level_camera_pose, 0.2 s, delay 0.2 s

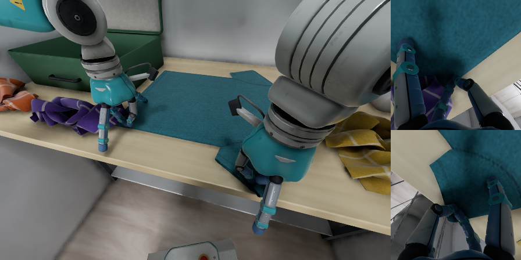R 110 242 115, 0 100 0, 97 0 -25, 0, tips 0 -5 121, 76 0 122, 0 4 118, -75 0 122. L -170 239 266, 0 100 0, 97 0 -24, 0, tips 0 1 124, 90 0 114, 0 -6 125, -90 0 114. Base. Head -8 45. Camera 1054, 0 71 71, 100 0 0
R528560279500600500597500475000t500500500i500500500m500500500r500500500 L457560317500600500597500476000t500500500i500500500m500500500r500500500 B500500500 E500500

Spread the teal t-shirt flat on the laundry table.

R527559279500600500597500475000t500523481i499500500m500474478 L457559316500600500597500476051t500533500i505500495m500473498r495500495
